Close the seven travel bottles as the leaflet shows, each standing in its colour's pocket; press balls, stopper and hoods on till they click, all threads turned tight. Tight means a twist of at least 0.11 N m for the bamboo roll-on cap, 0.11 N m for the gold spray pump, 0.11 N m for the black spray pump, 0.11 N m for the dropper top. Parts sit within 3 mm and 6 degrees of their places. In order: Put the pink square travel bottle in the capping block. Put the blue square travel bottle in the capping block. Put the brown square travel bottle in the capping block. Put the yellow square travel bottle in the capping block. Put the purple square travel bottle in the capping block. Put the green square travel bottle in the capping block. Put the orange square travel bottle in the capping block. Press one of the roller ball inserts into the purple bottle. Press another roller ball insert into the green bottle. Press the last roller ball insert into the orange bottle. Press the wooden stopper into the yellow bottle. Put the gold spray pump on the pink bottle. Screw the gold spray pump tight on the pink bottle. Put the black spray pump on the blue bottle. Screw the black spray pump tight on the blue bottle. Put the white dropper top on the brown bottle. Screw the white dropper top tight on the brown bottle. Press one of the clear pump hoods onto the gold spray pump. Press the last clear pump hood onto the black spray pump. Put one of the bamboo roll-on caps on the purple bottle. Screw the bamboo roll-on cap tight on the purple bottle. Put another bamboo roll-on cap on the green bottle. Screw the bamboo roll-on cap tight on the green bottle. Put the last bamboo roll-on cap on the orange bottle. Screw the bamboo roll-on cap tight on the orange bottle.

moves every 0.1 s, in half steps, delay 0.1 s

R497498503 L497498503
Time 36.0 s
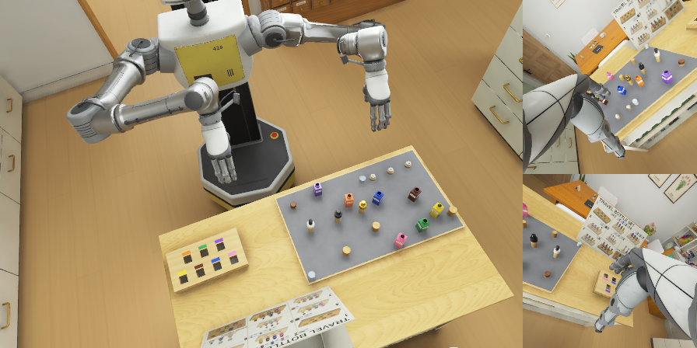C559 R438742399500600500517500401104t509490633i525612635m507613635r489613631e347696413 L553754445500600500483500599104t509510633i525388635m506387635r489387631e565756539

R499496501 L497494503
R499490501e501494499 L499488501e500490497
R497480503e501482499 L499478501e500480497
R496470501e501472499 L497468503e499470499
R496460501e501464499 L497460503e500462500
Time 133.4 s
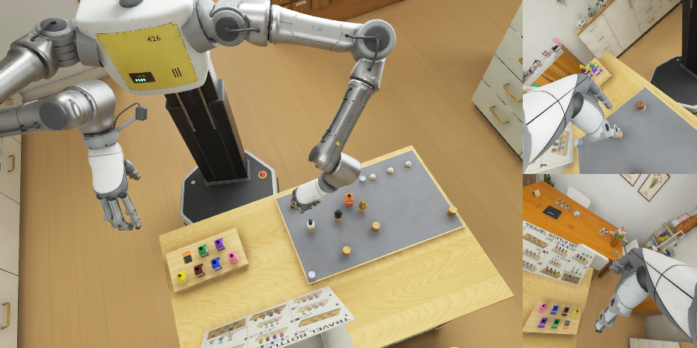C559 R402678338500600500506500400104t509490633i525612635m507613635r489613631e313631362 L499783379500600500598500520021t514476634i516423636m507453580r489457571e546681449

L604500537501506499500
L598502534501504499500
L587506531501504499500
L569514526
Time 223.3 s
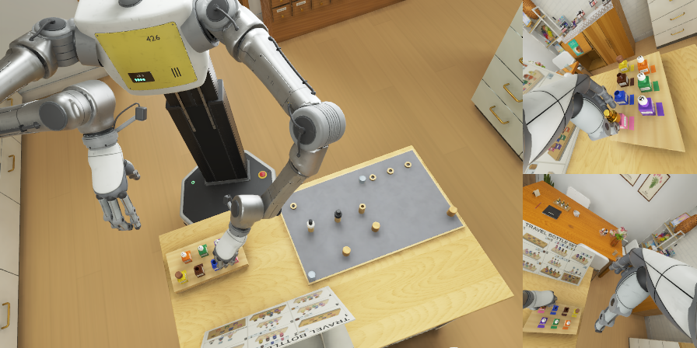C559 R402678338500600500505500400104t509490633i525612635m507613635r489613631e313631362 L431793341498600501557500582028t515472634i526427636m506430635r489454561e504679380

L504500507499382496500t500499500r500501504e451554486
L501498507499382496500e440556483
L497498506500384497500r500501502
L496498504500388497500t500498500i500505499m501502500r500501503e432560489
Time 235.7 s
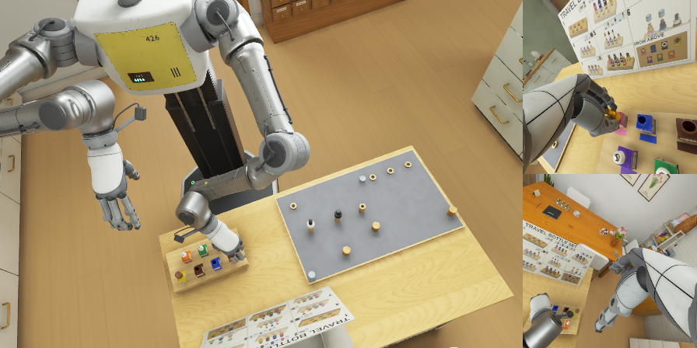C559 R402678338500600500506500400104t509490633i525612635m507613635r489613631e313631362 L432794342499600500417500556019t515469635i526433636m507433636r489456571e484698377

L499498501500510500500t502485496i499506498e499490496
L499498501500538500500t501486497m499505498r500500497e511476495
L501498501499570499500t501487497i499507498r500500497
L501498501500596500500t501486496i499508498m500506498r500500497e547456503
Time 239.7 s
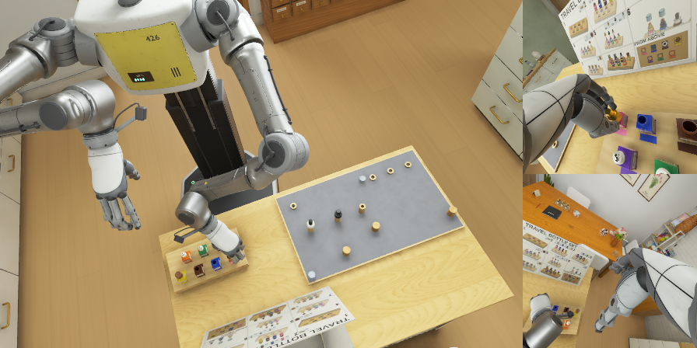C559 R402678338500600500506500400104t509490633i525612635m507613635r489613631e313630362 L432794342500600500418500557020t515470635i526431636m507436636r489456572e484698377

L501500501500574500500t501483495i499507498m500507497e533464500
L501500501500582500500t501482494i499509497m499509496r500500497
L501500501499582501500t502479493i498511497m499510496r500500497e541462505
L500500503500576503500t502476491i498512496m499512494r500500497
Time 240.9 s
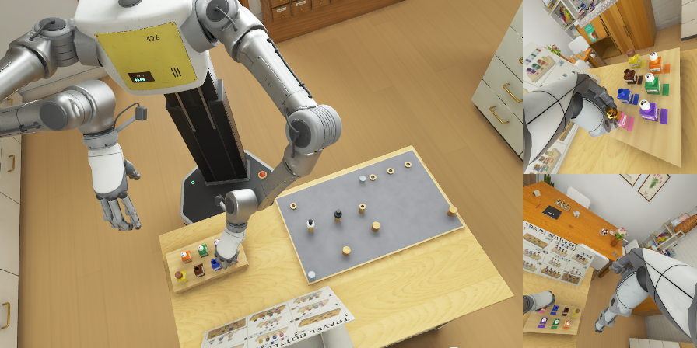C559 R402678338500600500506500400104t509490633i525612635m507613635r489613631e313631362 L432794342501600500553500585014t516465634i526432635m507436635r489455561e503680380

L498500504501574501500t502472488
L501500504501574501500t502472488i498516494
L501500504501572501500t502472488
L501502504501572501500t501473489i498517494
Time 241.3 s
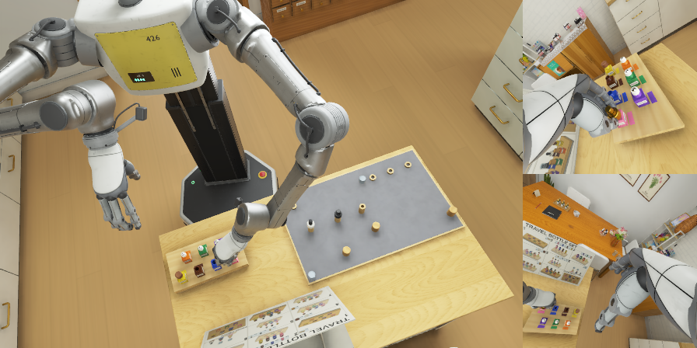C559 R402678338500600500506500400104t509490633i525612635m507613635r489613631e313631362 L432794341501600500589500546014t516464633i525431635m507437635r489454560e508685385

L498500504501574501500t501473489e476544498
L497500506503566500500t501473489i497518494m499510495
L498500507501550499500t501472489i497521493m499508497
L498500507501532499500t501472489m500506498
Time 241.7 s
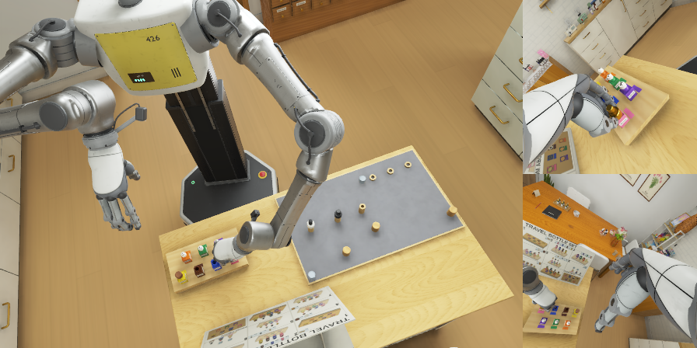C559 R402678338500600500505500400104t509490633i525612635m507613635r489613631e313631362 L432794341500600500600500498010t516463633i526430635m506443632r489454560e506692386

Lt501472489i497522492m500505498
Lt501473489
Lt501473489
L500500508500502500500t501473488m500504498
Lt500473488i496523491
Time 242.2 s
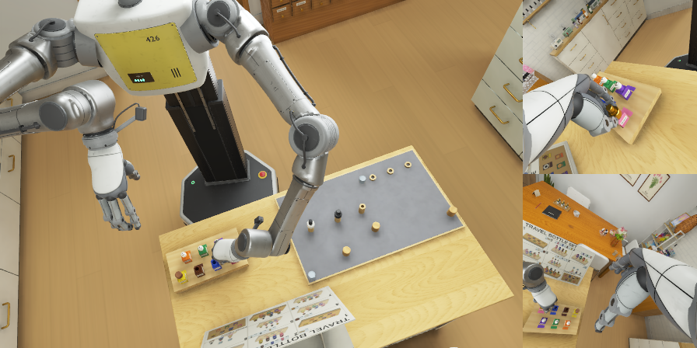C559 R402678338500600500506500400104t509490633i525612635m507613635r489613631e313631362 L432794341500600500599500485009t517462633i526429636m506444632r489454560e503692384

Lt500473488
L498500507t500483494i498515496m500502499
L500494506t500497500i501503500m500501500
L500492503t500501500i501500500m500499500
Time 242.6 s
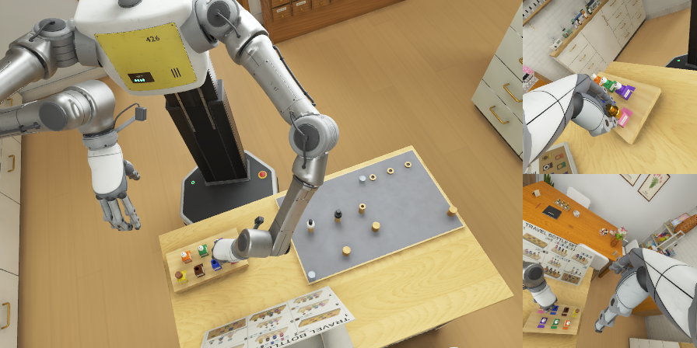C559 R402678338500600500505500400104t509490633i525612635m507613635r489613631e313631362 L432794341500600500599500484010t516462633i525429636m506444633r489454560e503693384

L500492503i500500499
L500490503t500500499i500499499m500499499
L499486501t500500499m500498500
L497478503t500503499i500496500m500495500
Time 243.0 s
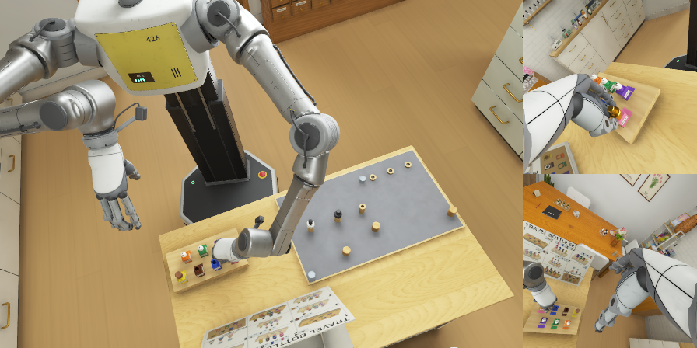C559 R402678338500600500506500400104t509490633i525612635m507613635r489613631e313631362 L433793341500600500599500483014t516465633i526427636m506442632r489454560e503692384

L497462503t499508500i500494500m500485501r500502504
L506450503500496500500t498510501i500494500m500481502r500501506
L524444511500490500500t499507501i500498500m500488502r500501507
L549448520500482500500i499501500r500501506
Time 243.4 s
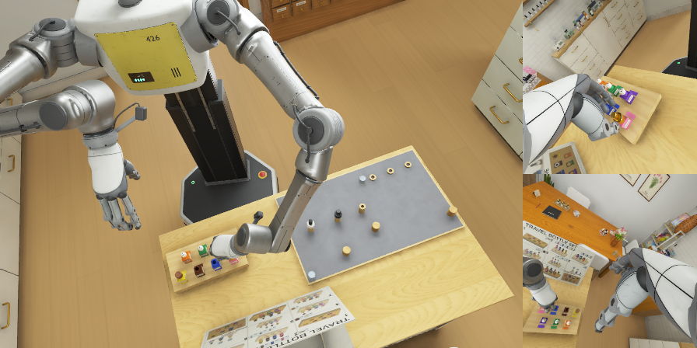C559 R402678338500600500506500400104t509490633i525612635m507613635r489613631e313631362 L434785342500600500599500485034t515473633i526421636m506425634r489455565e506686384

L580466532500472500500i499502500r500501505
L601484540501466501500i500503500r500501503
L609498546501462501500i500502500
L609502546500462500500
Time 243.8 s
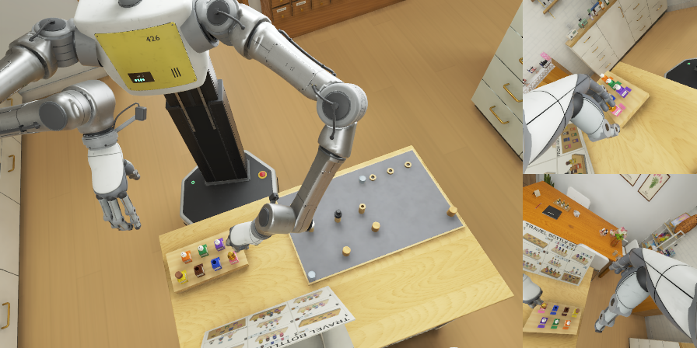C559 R402678338500600500506500400104t509490633i525612635m507613635r489613631e313631362 L451779348500600500600500506035t514475634i526423636m506424635r489457571e520678394

L608506544501462499500
L608504544500462500500
L608504544500460500500
L609506546500460500500
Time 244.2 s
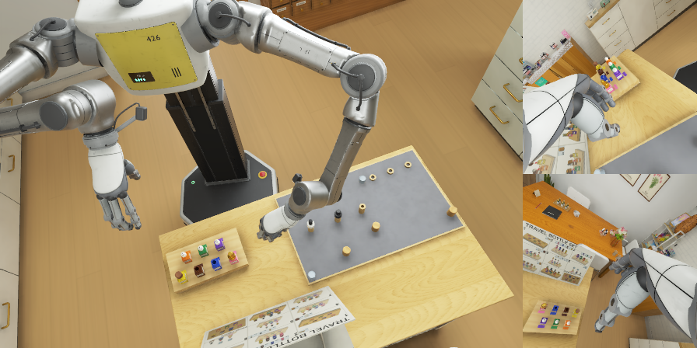C559 R402678338500600500506500400104t509490633i525612635m507613635r489613631e313631362 L474780357500600500594500533035t514475634i525424636m506424635r489457571e535675413

L606506546500462500500
L606506546500462500500
L605506544500462500500
L608508544499462499500
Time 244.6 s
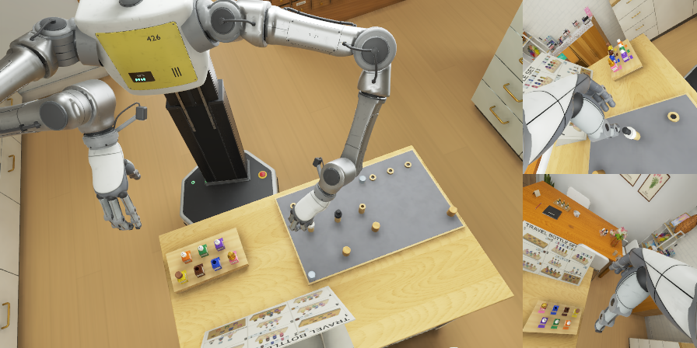C559 R402678338500600500506500400104t509490633i525612635m507613635r489613631e313631362 L496782366499600501581500558035t514475634i525424636m506424635r489457571e544673433

L608512544499462499500
L599522541499464499500
L577540532499472499500
L547552521499482499500
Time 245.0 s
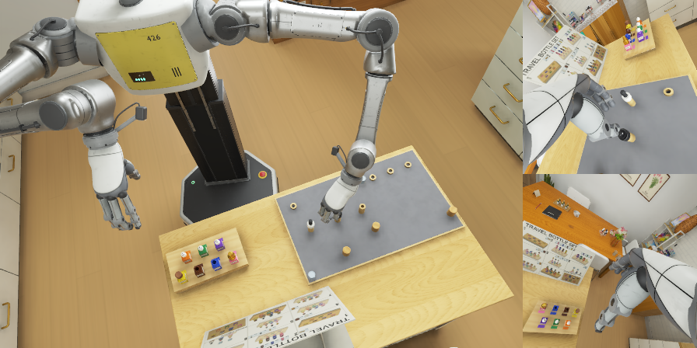C559 R402678338500600500506500400104t509490633i525612635m507613635r489613631e313631362 L518785374499600500564500577035t514475634i525424636m506424635r489457571e547673450

L521554511
L503546503
L496532501
L496518501
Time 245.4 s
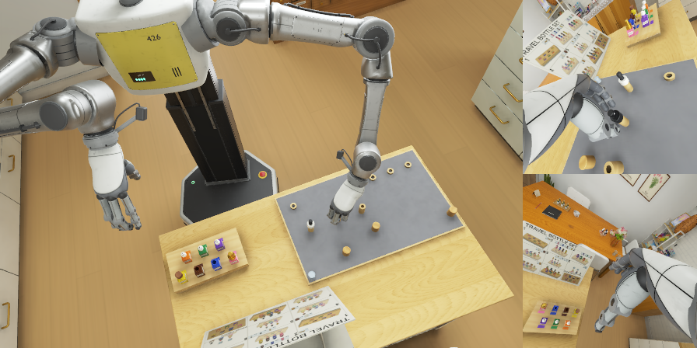C559 R402678338500600500506500400104t509490633i525612635m507613635r489613631e313631362 L523796376499600500560500580035t514475634i525424636m506424635r489457571e546683454

hold
hold
hold
hold
hold
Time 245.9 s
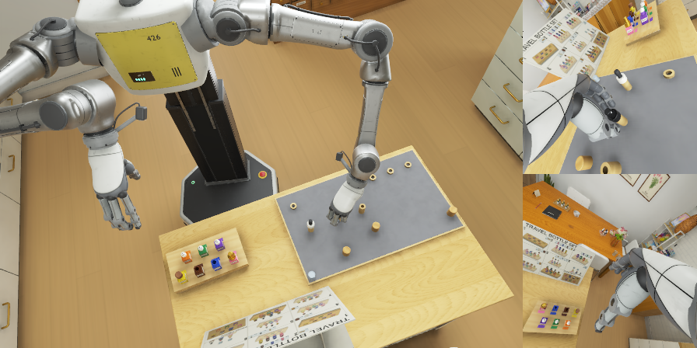C559 R402678338500600500506500400104t509490633i525612635m507613635r489613631e313631362 L522798376500600500560500580035t514475634i525424636m506424635r489457571e546685454

hold
hold
L496496501
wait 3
L497502503t500499501i500503500m500502501
